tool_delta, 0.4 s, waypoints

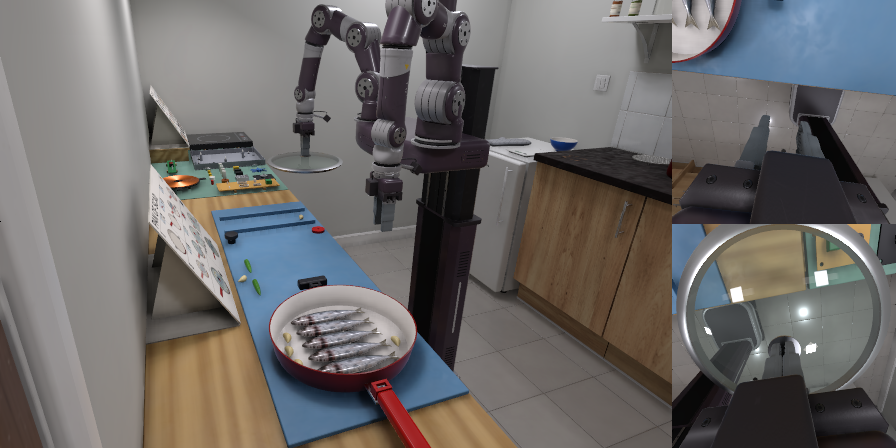R -114 406 1692, 0 100 0, -37 0 93, 5. L 126 414 996, 0 100 -1, -29 1 96, 37. Base. Camera 577, 1 39 92, 100 -2 0

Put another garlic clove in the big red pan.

R500499498500499501495 L506525505499500500500
